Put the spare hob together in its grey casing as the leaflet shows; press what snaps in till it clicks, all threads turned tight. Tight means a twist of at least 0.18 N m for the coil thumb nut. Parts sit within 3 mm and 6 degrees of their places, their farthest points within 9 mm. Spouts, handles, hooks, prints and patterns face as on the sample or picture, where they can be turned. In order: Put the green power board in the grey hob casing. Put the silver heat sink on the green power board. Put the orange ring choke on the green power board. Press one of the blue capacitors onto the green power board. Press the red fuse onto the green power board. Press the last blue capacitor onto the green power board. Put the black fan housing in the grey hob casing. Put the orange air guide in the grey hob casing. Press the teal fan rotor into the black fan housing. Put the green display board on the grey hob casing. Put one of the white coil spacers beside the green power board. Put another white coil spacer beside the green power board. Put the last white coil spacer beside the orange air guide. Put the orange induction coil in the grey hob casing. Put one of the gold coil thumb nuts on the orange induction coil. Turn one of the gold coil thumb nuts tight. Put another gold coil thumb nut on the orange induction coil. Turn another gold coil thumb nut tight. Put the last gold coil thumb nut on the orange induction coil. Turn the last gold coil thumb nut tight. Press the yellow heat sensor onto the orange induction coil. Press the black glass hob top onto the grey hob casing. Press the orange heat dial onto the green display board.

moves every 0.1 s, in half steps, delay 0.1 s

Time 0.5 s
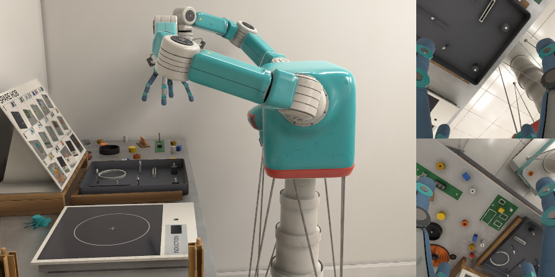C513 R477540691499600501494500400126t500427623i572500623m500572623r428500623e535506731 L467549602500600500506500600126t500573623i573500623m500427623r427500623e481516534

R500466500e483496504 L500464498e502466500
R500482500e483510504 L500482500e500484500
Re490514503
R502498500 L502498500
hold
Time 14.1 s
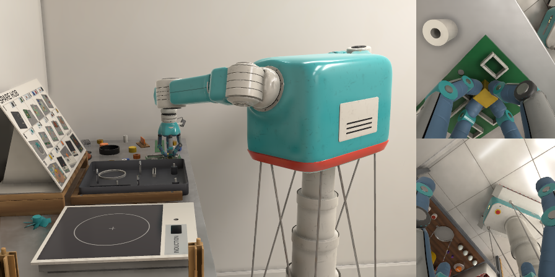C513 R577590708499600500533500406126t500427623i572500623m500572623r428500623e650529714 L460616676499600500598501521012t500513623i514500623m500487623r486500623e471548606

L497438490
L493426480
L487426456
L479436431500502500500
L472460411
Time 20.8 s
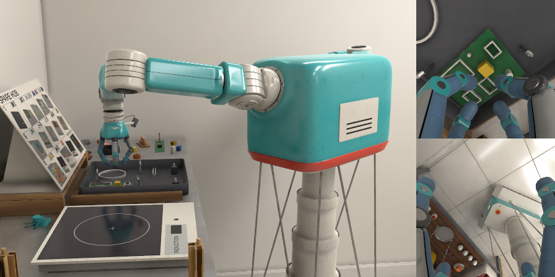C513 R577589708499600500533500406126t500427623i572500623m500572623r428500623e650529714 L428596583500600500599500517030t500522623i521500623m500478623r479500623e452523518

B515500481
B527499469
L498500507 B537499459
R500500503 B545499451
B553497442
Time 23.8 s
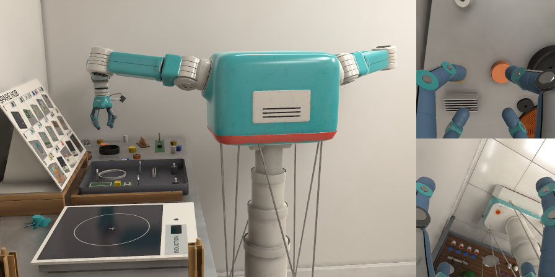C513 R611590752499600500479500402126t500427623i572500623m500572623r428500623e677529719 L385598726500600500594500465059t500536623i536500623m500464623r464500623e406528659

L431502504499498502500
L453500501
L477498501
L492496499
hold
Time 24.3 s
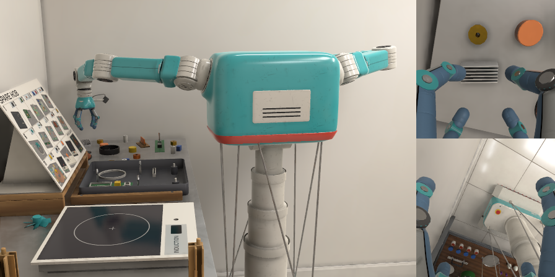C513 R612590752499600500479500402126t500427623i572500623m500572623r428500623e677529719 L369599727500600500594500466059t500536623i536500623m500464623r464500623e408534668

hold
L497514501
L493530502
L491546503
L488550504
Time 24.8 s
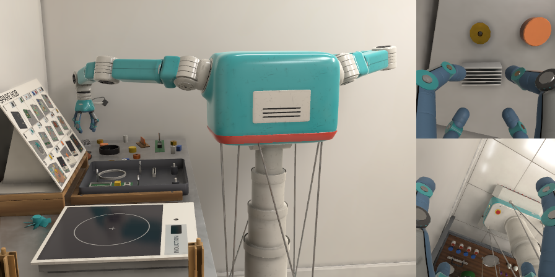C513 R611590752499600500479500402126t500427623i572500623m500572623r428500623e677529720 L367603727500600500594500466059t500536623i536500623m500464623r464500623e408536669

L492548504
L497540501
L501530498
L501520498502498501500
L501510498
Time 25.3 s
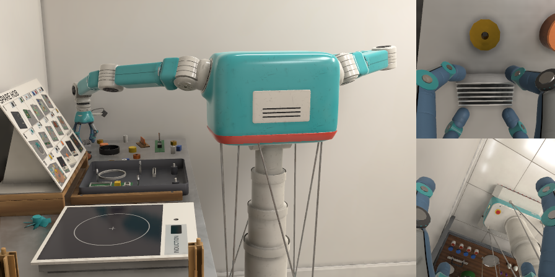C513 R611590752499600500479500402126t500427623i572500623m500572623r428500623e677529720 L366614728500600500594500466059t500536623i536500623m500464623r464500623e410543674

L501502498500500500500
hold
hold
Lt500496500i496500500m500505500r504500500
Lt500495500i495500500r505500500
Lt500495500i495500500m500505500r505500500
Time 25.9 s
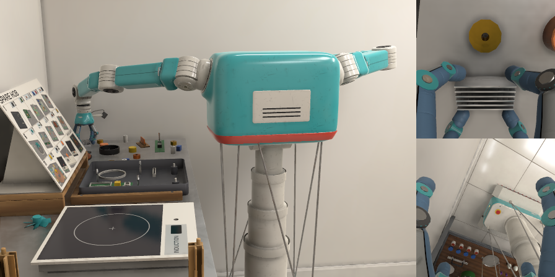C513 R612590752499600500479500402126t500427623i572500623m500572623r428500623e677529720 L366616728500600500594500466057t500535623i536500623m500465623r464500623e411544674

Lt500495500i495500500m500506500r505500500
Lt500495500i495500500m500505500r505500500
Lt500495500i495500500m500506500r505500500
Lt500499500i499500500m500502500r502500500
Lt500495498i491500497m500509497r509500497
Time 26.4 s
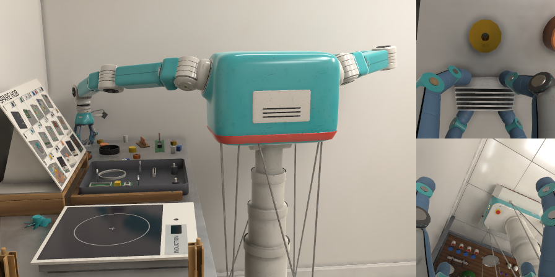C513 R612590752499600500479500402126t500427623i572500623m500572623r428500623e677529720 L366616728500600500594500466043t500529623i530500624m500472624r471500624e411544674

Lt500489496i484500494m500517493r516500494
Lt500486494i479500491m500521490r521500491
Li481500492m500520491r519500492
Lm500519492
Lr518500493
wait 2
L498480499
L500462500
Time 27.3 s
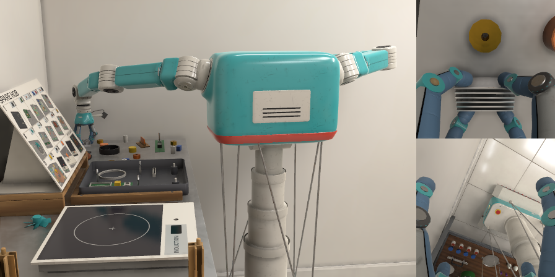C513 R611590752499600500479500402126t500427623i572500623m500572623r428500623e677529720 L366615728500600500594500466039t500527622i527500622m500474622r473500622e411544674

L503444499
L507430498
L520418498
L534418499500504500500
L553428499500516500500e491446463
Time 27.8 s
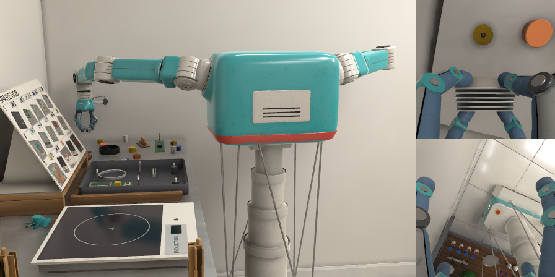C513 R611590752499600500479500402126t500427623i572500623m500572623r428500623e677529720 L369599728500600500594500466039t500527622i527500622m500474622r473500622e408535669

L568448498500530500500
L585470497501534498500
L598486497501536498500
L604494497501536498500
L604496497500534500500
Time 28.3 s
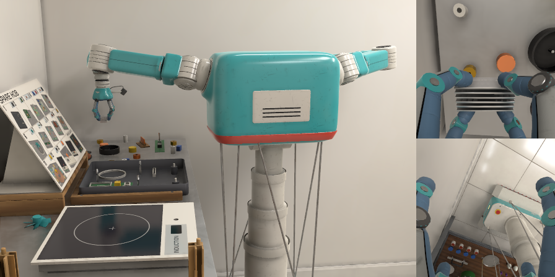C513 R611590752499600500479500402126t500427623i572500623m500572623r428500623e677529720 L390590728499600500581501442039t500527622i527500622m500474622r473500622e406525659

L600496498500532500500
L591496499501530498500
L570496498501522498500
L547498499499514497500
L524498498498508499500
